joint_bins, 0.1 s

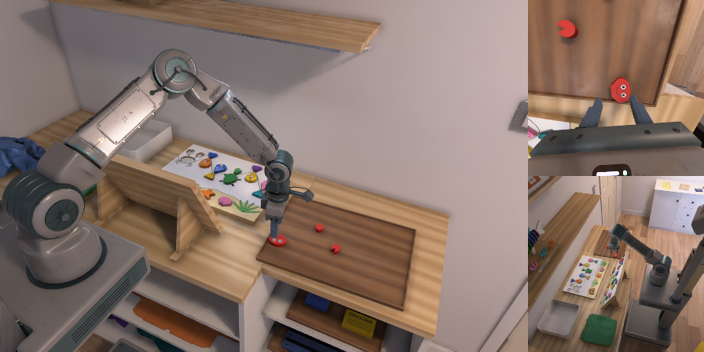R joints 8 61 -39 96 53 43 2, 501 -312 59, 1 0 -100, -97 -25 -1, 50. Torso joints 611. Base. Camera -266 -630 861, 73 34 -59, 44 -90 2

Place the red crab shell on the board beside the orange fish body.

129 129 128 128 129 127 128 115 128 128 128 128
